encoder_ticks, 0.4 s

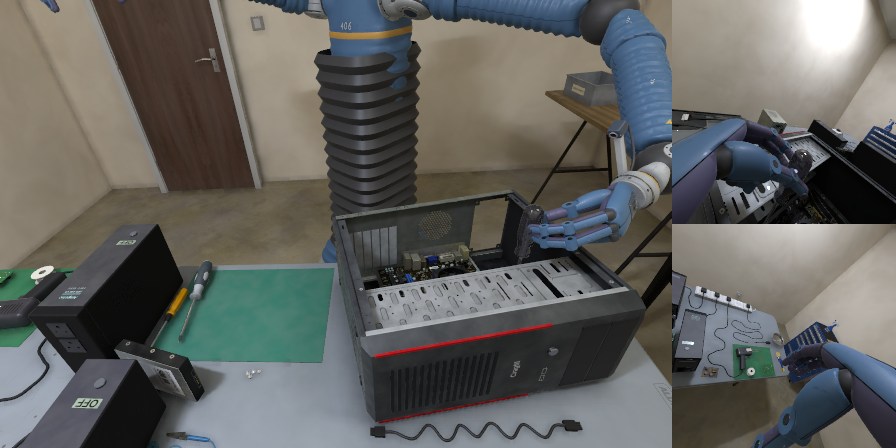R joints 106 19 -83 75 -109 84 -124, 871 12 627, 0 0 -100, 100 0 0, 116, tips 15 -27 139, 23 111 142, 6 111 142, -11 112 137. L joints -56 76 37 71 1 42 148, 512 911 240, 57 -74 -36, -81 -59 -5, 28, tips 14 -19 145, 24 -62 142, 7 -61 141, -10 -36 58. Torso joints 469. Camera 1057 1096 598, -50 -67 -55, -76 64 -9
3253,2264,1101,2898,807,3008,632,116,15,-27,139,23,111,142,6,111,142,-11,112,137,1407,2909,2466,2853,2058,2526,3733,28,14,-19,145,24,-62,142,7,-61,141,-10,-36,58,469

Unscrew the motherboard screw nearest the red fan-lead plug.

3253,2265,1101,2898,807,3008,632,116,15,-27,139,23,111,142,6,111,142,-11,111,137,1411,2908,2460,2848,2061,2531,3728,12,16,-37,145,22,-52,138,6,-52,137,-10,-36,58,469
